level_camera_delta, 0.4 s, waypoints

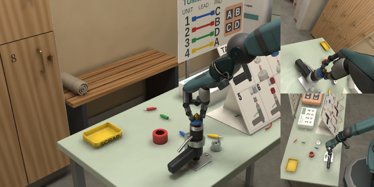R 129 544 960, 0 100 0, -81 0 59, 0, tips 2 36 125, 27 56 126, 7 44 70. Camera 704, -2 44 90, 100 5 0

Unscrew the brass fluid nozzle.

R500500500500500500510t514495500i488506500m500500500
